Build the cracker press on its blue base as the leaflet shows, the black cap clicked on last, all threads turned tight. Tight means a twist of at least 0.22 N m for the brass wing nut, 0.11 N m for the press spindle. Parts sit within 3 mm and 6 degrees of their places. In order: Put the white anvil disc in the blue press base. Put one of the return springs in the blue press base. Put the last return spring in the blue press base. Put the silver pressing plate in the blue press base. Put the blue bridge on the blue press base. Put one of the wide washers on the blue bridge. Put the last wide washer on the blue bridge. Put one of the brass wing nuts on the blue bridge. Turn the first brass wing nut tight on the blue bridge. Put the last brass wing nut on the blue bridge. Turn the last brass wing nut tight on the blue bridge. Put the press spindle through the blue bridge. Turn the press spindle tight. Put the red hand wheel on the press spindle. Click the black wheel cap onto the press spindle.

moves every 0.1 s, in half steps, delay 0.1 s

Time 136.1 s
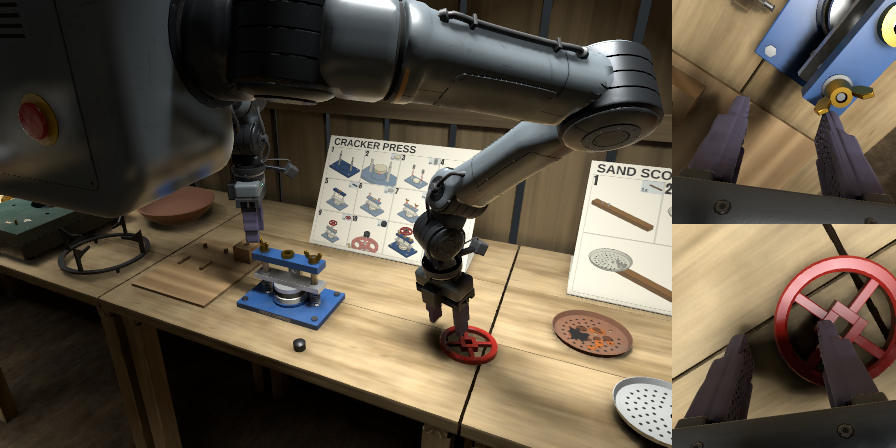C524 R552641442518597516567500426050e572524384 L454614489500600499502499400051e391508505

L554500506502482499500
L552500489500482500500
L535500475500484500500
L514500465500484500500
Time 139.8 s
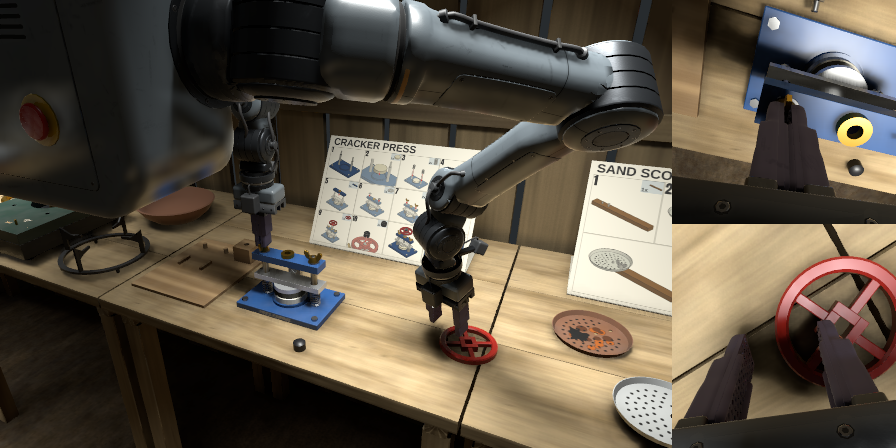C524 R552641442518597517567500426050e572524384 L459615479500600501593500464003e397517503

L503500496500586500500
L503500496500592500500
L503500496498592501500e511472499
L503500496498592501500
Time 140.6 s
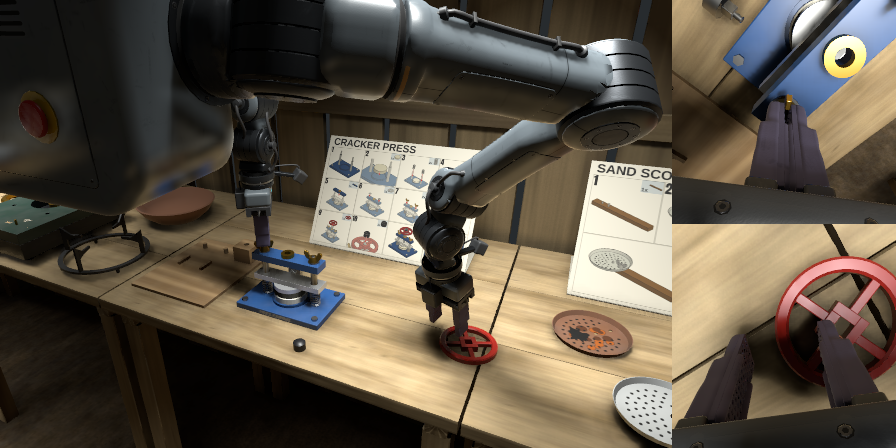C524 R552642442518597517567500426050e572524384 L459615479500600501507500400003e400509503

L502500495500544500500
L502500495500544500500
L502500495498544501500
L502500495498544501500
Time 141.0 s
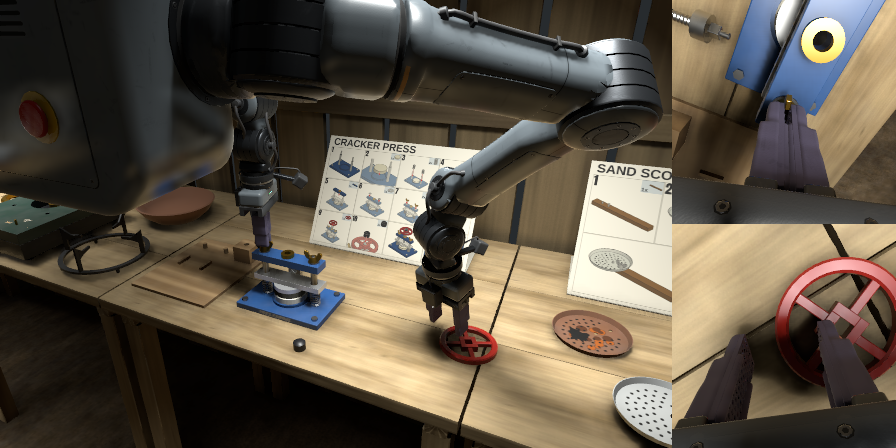C524 R552641443518597517567500426050e572524384 L459615479500600501476501403003e401507503

L502500495500532500500
L502500495500516500500
hold
L502500495498506501500
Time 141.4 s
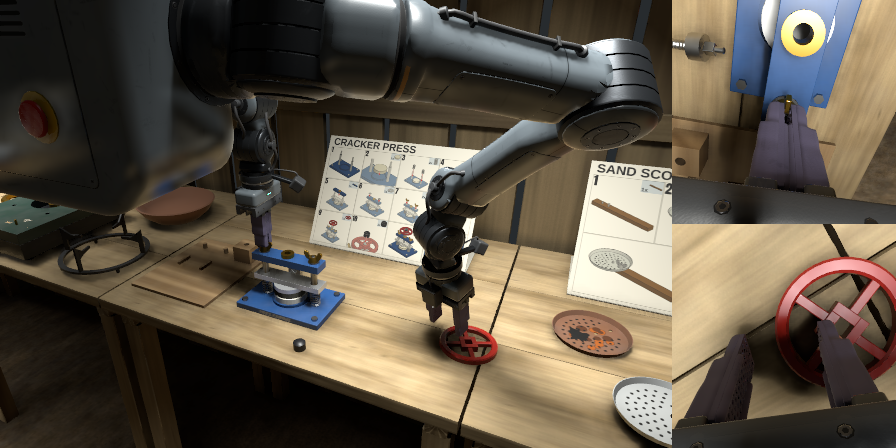C524 R552641443518597517567500426050e572524384 L459615479500600501457501410003e401506503

hold
L502500495498506501517
hold
hold
hold
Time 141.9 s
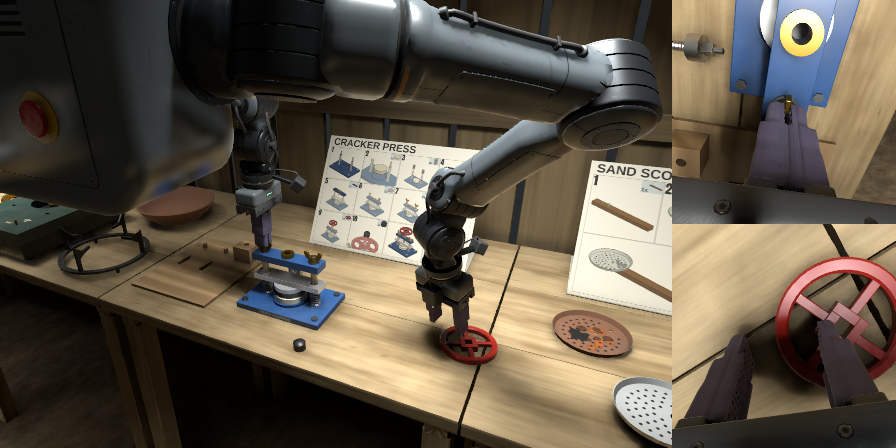C524 R552641443518597517567500426050e572524384 L459615479500600500456500410003e402506503

hold
hold
hold
hold
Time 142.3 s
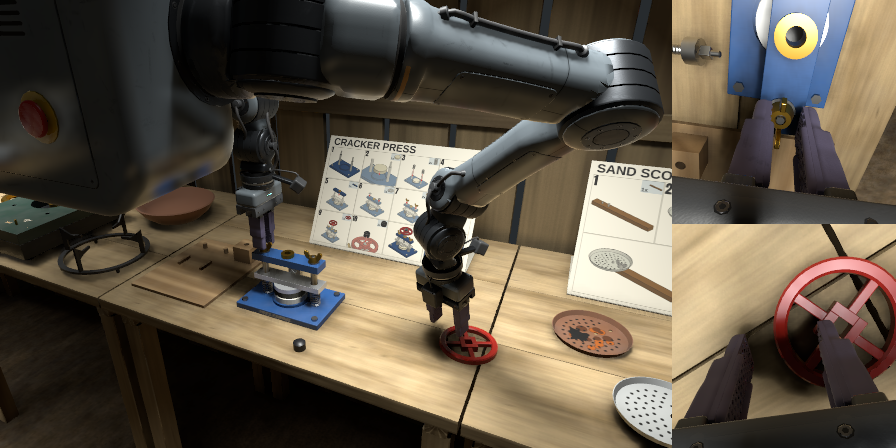C524 R552641442518597517567500426050e572524384 L459615478500600500455500411020e402506503

L500498500500500500526
L500484500
L501470502502498499500e497476499
Re500500500 L505460511502484499500e494470501
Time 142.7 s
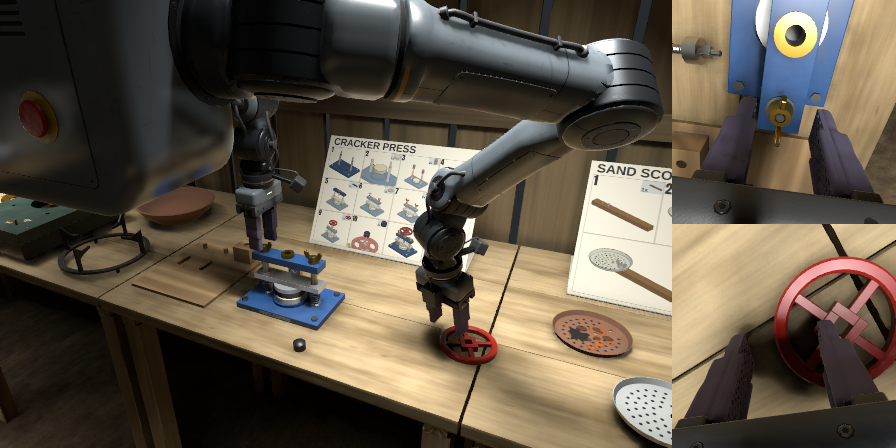C524 R552641442518597516567500426050e572524384 L459614478500600500454500411046e402505503

L509460520502468499500
L518480534505454496500
L520506537505444496500
L520520542505440496500
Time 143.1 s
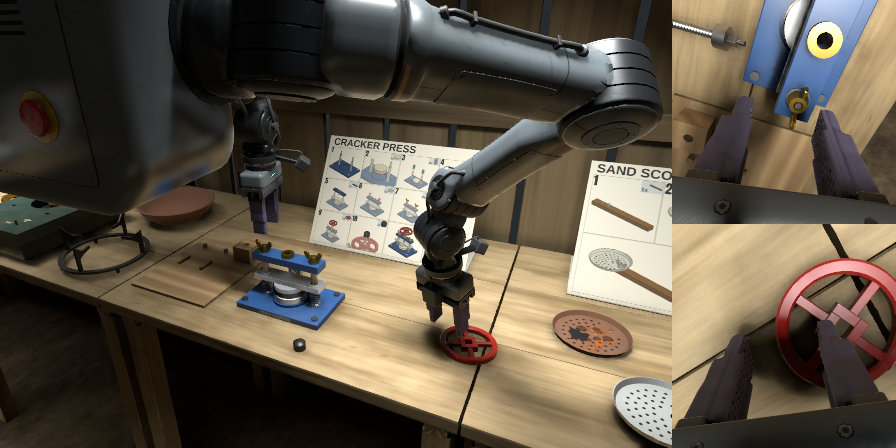C524 R552641443518597517567500426050e572524384 L461606483502600502476503403046e400501503

L520524543506438493500
L520526542506438493500
L520528542504440494500
L520528542505440491500
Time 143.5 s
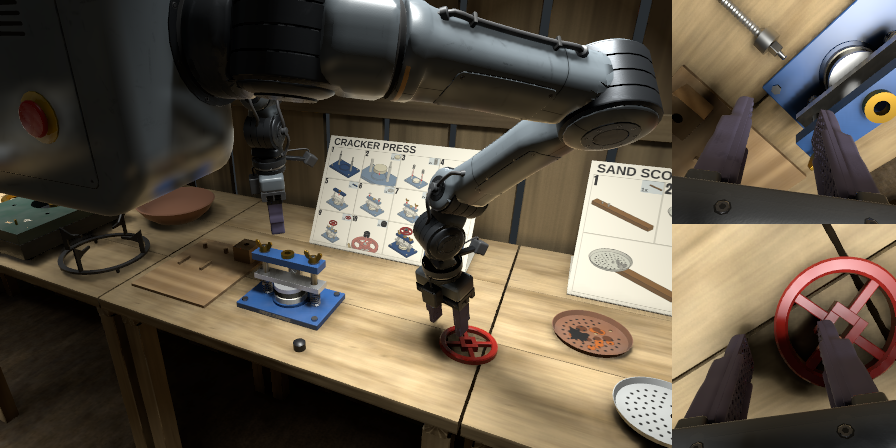C524 R552641442518597516567500426050e572524384 L465611492504600507523506403046e400507503

L520526542504440489500
L520528542504440489500
L520534542504440489500
L519546540501442488500
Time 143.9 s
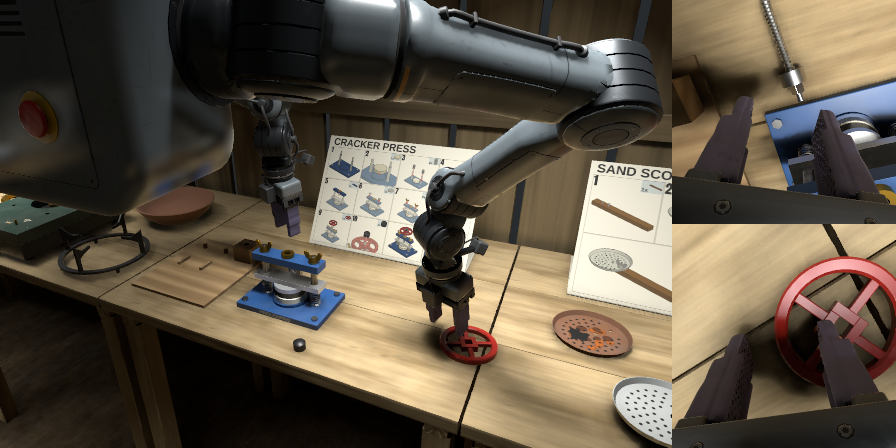C524 R552641442519597517567500426050e572524384 L470618502506599512565505424046e401515502

L517556536502448490500e515540489
L510558522502468495500
L505552506501490497500
L501536502
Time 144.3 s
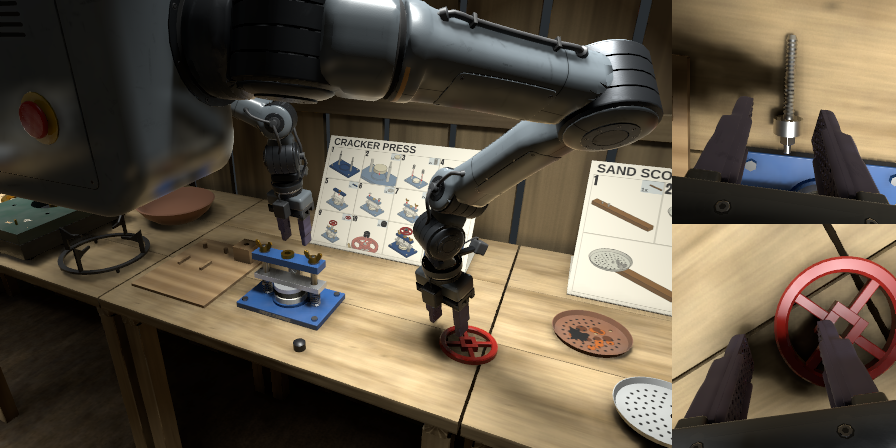C524 R552641442519597516567500426050e572524384 L473629509507599515588501453046e404524500

L500520500
L500508500
hold
hold
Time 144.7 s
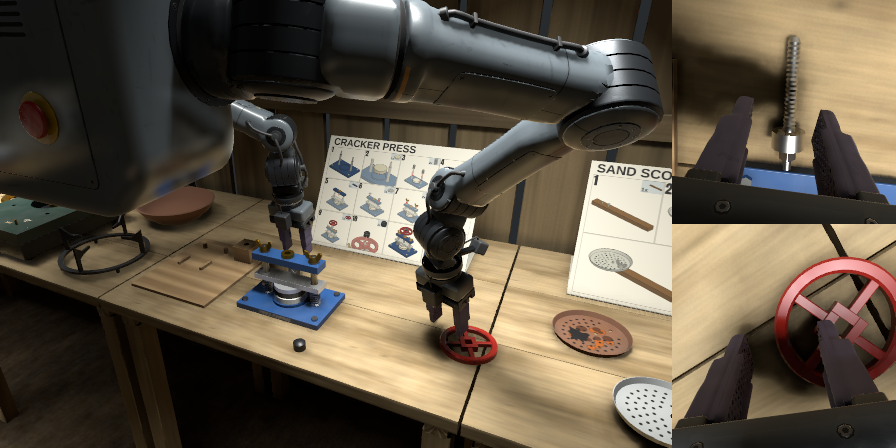C524 R552641442518597517567500426050e572524384 L473635509508598516589500453046e405527499

L502502499500496500490
L505504497500490500500
L510512498499484498500
L509520500499482498500
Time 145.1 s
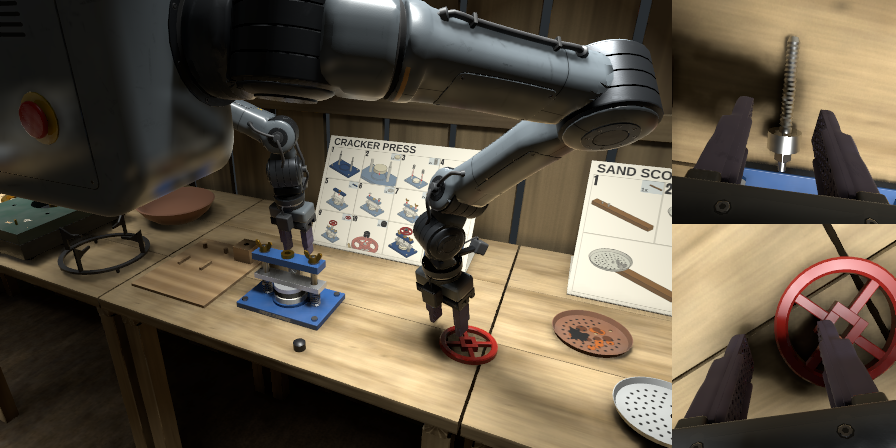C524 R552641442518597517567500426050e572524384 L474636509507598516591500458046e406528498

L507526501
L506532504
L503534507
L500532504
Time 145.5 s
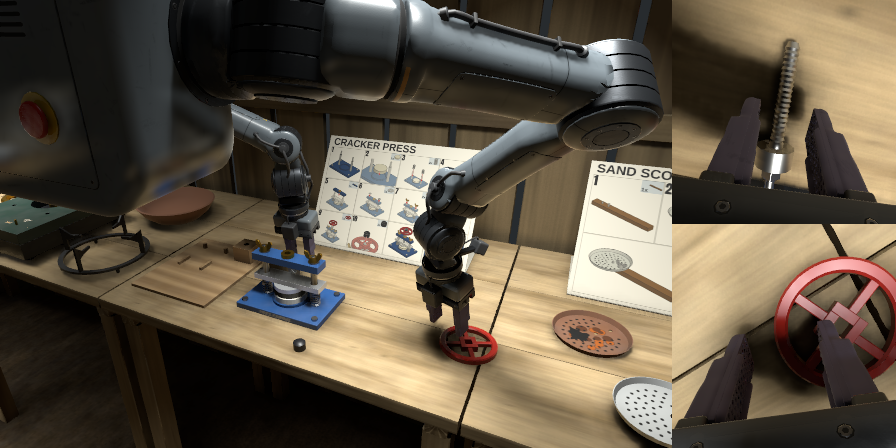C524 R552641442519597516567500426050e572524384 L476642510507598516593500464036e409533496

L502526504
L502518504
hold
L500500500
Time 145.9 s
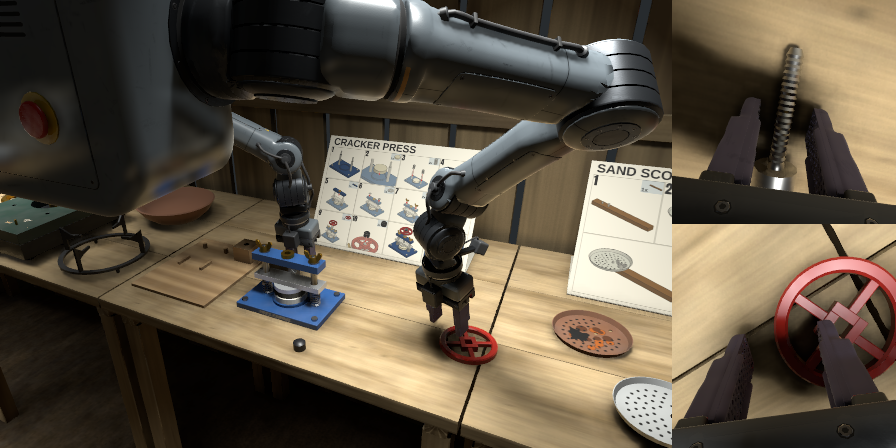C524 R552641442519597516567500426050e572524384 L476647511507599516593500464036e411536494

hold
hold
L500500500500498500464
hold
hold
